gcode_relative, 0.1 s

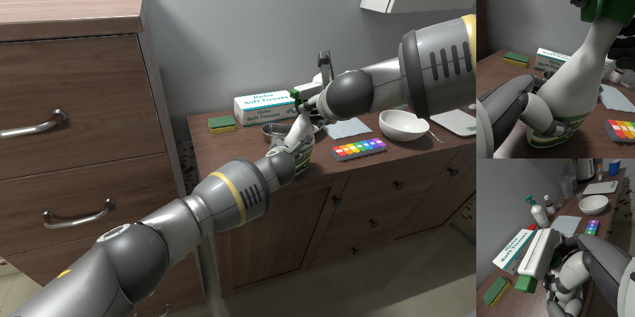R 679 -317 211, 74 36 -56, 26 -93 -26, 45, tips 11 15 104, 18 70 105, 4 74 105, -10 70 102, -23 66 92. L 684 -319 77, 24 -81 -53, -96 -29 0, 50, tips 13 -8 105, 18 -71 105, 4 -71 105, -10 -70 102, -23 -67 91. Camera 233 -24 491, 73 -21 -65, -28 -96 0

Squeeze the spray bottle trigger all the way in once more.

T1 G91 G1 X0.0 Y0.0 Z0.0 A0.0 B0.0 C0.0 S32.9
T1 M100 (thumb) -2.5 -15.1 4.5
T1 M100 (index) 0.5 10.5 1.5
T1 M100 (middle) 0.1 7.9 1.0
T1 M100 (ring) 0.0 3.4 0.1
T1 M100 (little) -0.1 1.8 -0.1
T2 G91 G1 X0.0 Y0.0 Z0.0 A0.0 B0.0 C0.0 S35.1
